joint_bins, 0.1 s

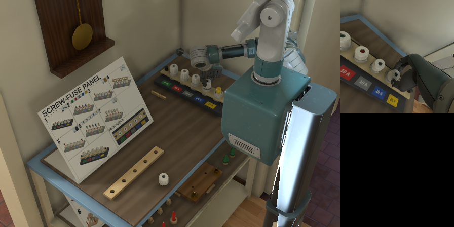R joints 46 61 -66 103 37 -103 125, 471 -374 102, -1 -1 -100, 7 -100 1, 27, tips 15 26 124, 24 68 125, 6 66 124, -10 43 56, -22 42 51. Torso joints 759. Base. Camera -354 931 1309, 46 -58 -67, -79 -62 0

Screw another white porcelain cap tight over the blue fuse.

128 128 128 128 128 128 127 35 126 121 130 128 132 129 128 131 129 128 128 128 128 128 128 128 128 128 128
